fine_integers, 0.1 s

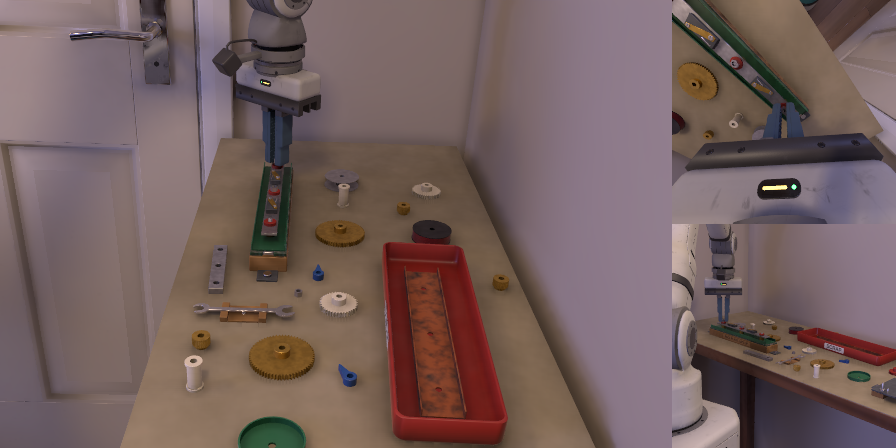R 555 226 60, 0 0 -100, -61 80 0, 7. Base. Camera 367 -687 444, 26 85 -47, 96 -27 5
55501,22552,6020,10046,-29763,-19,706,0,0,0

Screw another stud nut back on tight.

55525,22548,6098,10435,-29627,-19,2206,7,0,0
